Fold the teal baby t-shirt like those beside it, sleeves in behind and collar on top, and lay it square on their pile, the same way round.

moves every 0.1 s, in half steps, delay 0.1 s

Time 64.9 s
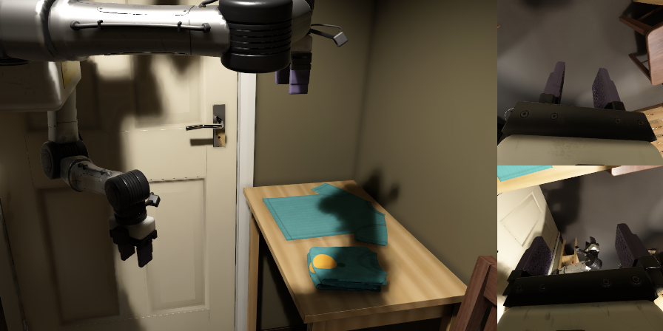C522 R523550489500600500522500402094e502514410 L434648468502600504587500450043e378608525

L470492484
hold
hold
hold
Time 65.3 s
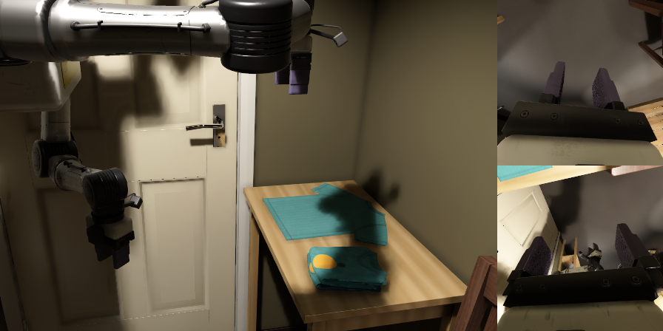C522 R523550489500600500522500402094e502514410 L426646463500600501585500447043e373608525

hold
hold
R498502504502502501500
R492508510506504506500
R485514515511504509500
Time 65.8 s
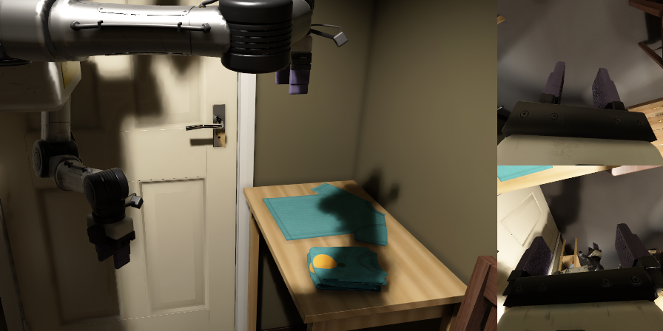C522 R523551489500600500521500402094e502514410 L426646463500600501585500447043e373608525

R479516522517508511500
R475520529521512516500e498526495
R468524537526516523500e498528492
R461524542530518528500
